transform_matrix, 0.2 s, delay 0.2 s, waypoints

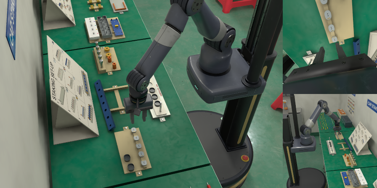R 488 216 879, 0 0 -100, 100 0 0, 39. Base. Camera 698 1082 1925, -18 -68 -71, -97 25 0
matrix: -0.003 1.000 0.005 0.488 1.000 0.003 0.000 0.216 0.000 0.005 -1.000 0.879; gripper: 0.039
base: 0.000 0.000 0.000

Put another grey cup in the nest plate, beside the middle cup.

matrix: 0.011 1.000 0.012 0.557 1.000 -0.011 -0.001 0.334 -0.001 0.012 -1.000 0.869
base: 0.000 -0.001 0.001
